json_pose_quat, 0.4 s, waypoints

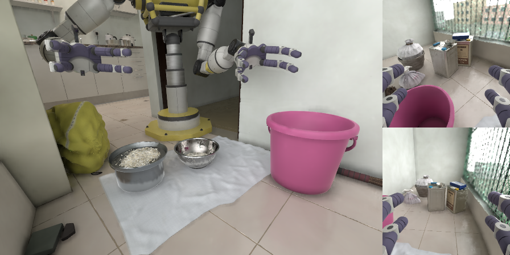R 751 -490 553, 92 39 -8, 40 -91 7, 183, tips 29 -104 235, 29 104 235, -29 104 235, -29 -104 235. L 853 136 499, 94 -22 -28, -26 -96 -13, 184, tips 29 105 235, 29 -104 235, -29 -104 235, -29 104 235. Camera 1430 -434 513, -88 34 -32, 37 93 -5
{"right": {"position": [0.751, -0.490, 0.553], "rotation": [0.112, -0.714, -0.175, -0.669], "gripper": 0.183, "thumb": [0.029, -0.104, 0.235], "index": [0.029, 0.104, 0.235], "middle": [-0.029, 0.104, 0.235], "ring": [-0.029, -0.104, 0.235]}, "left": {"position": [0.853, 0.136, 0.499], "rotation": [0.027, 0.787, -0.144, 0.599], "gripper": 0.184, "thumb": [0.029, 0.105, 0.235], "index": [0.029, -0.104, 0.235], "middle": [-0.029, -0.104, 0.235], "ring": [-0.029, 0.104, 0.235]}}

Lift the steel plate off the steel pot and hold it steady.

{"right": {"position": [0.708, -0.471, 0.505], "rotation": [0.076, -0.729, -0.227, -0.641], "gripper": 0.156, "thumb": [0.030, -0.093, 0.234], "index": [0.029, 0.085, 0.234], "middle": [-0.029, 0.085, 0.234], "ring": [-0.029, -0.085, 0.234]}, "left": {"position": [0.826, 0.087, 0.472], "rotation": [-0.016, 0.776, -0.173, 0.606], "gripper": 0.158, "thumb": [0.029, 0.094, 0.235], "index": [0.029, -0.086, 0.235], "middle": [-0.029, -0.086, 0.235], "ring": [-0.029, 0.086, 0.235]}}
